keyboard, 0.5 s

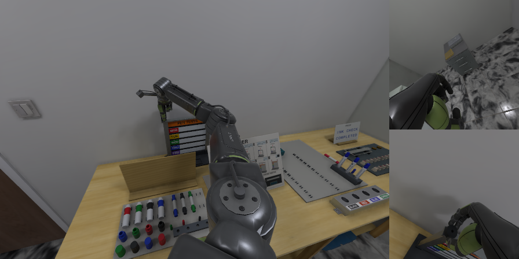R -172 352 702, 1 100 0, -23 0 97, 21, tips 14 28 124, 24 65 125, 6 64 125, -10 41 58, -21 40 52. L -684 328 -409, 3 100 1, 90 -4 43, 19, tips 17 -23 106, 17 -71 108, 6 -44 74, -10 -40 66, -21 -39 60. Base. Head -66 31. Camera 679, 0 52 85, 100 0 0

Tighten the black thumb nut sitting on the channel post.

R> e45 x15 thumb 0 -4 3 index -1 2 1 middle 0 3 1 ring 0 2 -2 little -1 1 -1
